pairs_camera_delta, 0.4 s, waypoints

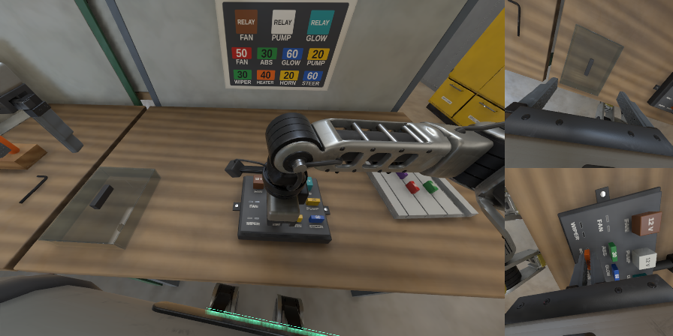R 50 104 375, 0 65 76, 5 -76 65, 8. L -370 -37 287, 0 65 76, 99 -8 7, 110. Base. Head 9 50. Camera 419, 0 -65 -76

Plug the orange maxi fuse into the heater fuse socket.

R: position x=+0 y=+5 z=+5 rotation rx=+0.0 ry=+0.0 rz=+0.1 grip=-8 | L: position x=+0 y=+0 z=+0 | base forward=+0 left=+0 turn_left=+0.0 | head pan=-0.1 tilt=-0.1
